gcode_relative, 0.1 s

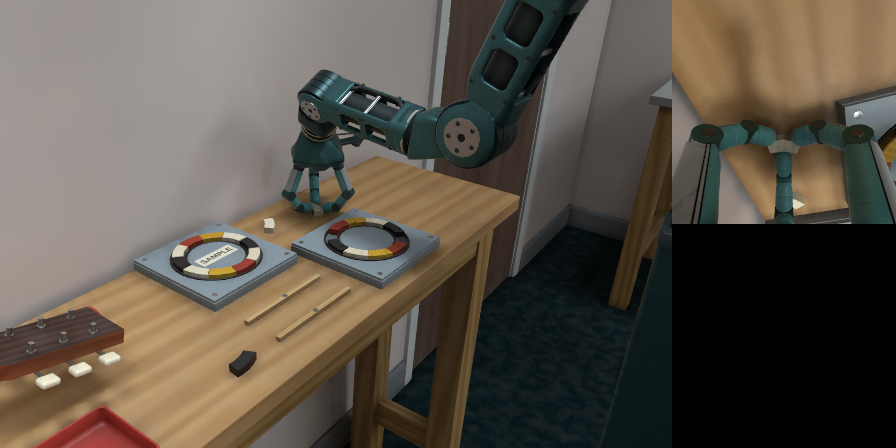R 494 -91 4, 0 0 -100, -63 77 0, 21, tips 0 -19 136, 16 9 137, -16 9 137. Base. Camera -85 801 508, 46 -77 -45, -85 -53 3

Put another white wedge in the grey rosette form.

G91 G1 X-0.1 Y0.2 Z4.6 A0.0 B0.0 C0.0 S5.9
